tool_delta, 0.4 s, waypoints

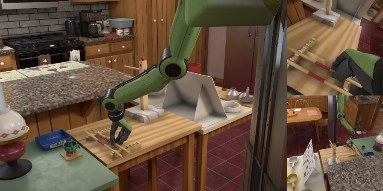R -138 572 1089, -38 92 -6, 72 34 60, 5, tips 15 37 124, 24 57 126, 7 57 125, -10 38 58. Base. Camera 602, -1 32 95, 100 3 0

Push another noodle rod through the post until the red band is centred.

R515486452494493486495t501512496i499493498m499496498r500500500
